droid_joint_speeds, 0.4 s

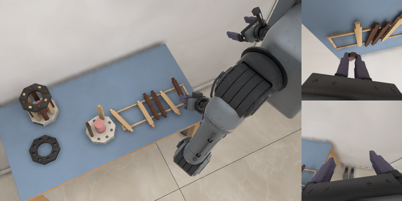R joints -49 -8 -1 129 9 -28 163, 317 -263 287, 77 -14 -62, -6 -99 15, 94. L joints 2 22 -86 81 54 -33 9, 301 65 97, 73 -10 -67, 43 83 35, 20. Torso joints 683. Base. Camera -79 687 1493, 30 -33 -90, -70 -71 2

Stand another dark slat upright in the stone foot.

[0.00, 0.00, 0.00, 0.00, 0.00, 0.00, 0.00, 0.00, 0.28, 0.35, -0.24, 0.37, 0.29, -0.52, -1.34, 1.00, 0.001, 0.000, 0.000, 0.000]
